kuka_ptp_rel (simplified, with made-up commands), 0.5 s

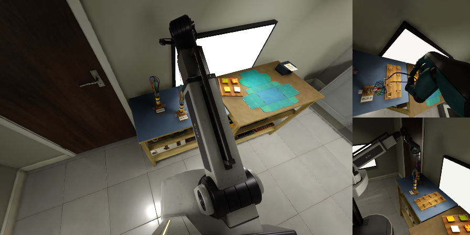R joints -12 115 84 -22 -85 23, 648 68 465, -5 -11 -99, 96 -29 -2, 0, tips 18 39 104, 20 52 102, 7 34 79, -8 30 71, -17 31 64. Torso joints 705. Base. Camera 24 166 892, 55 -4 -84, -8 -100 0

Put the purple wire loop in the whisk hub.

PTP_REL {A1 -0.01, A2 -0.02, A3 7.0, A4 0.90, A5 -3.29, A6 -2.49}
GRIP(0.4)
